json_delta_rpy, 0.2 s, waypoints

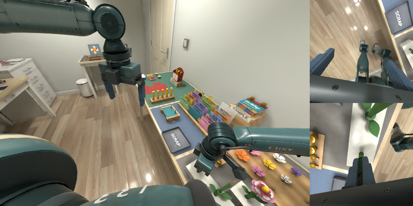R 332 -88 91, -1 -1 -100, -94 34 0, 7. L 353 222 341, 0 0 -100, 0 -100 0, 110. Base. Camera 110 29 552, 74 27 -62, 34 -94 0

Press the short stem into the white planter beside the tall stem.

{"right": {"position": {"x": 0.0, "y": 0.0, "z": -12.5}, "rotation": {"roll": 0.1, "pitch": 0.0, "yaw": 0.0}, "grip": 0.00}, "left": {"position": {"x": 0.4, "y": 0.0, "z": -0.6}}, "base": {"forward": 0.0, "left": 0.1, "turn_left": 0.0}}
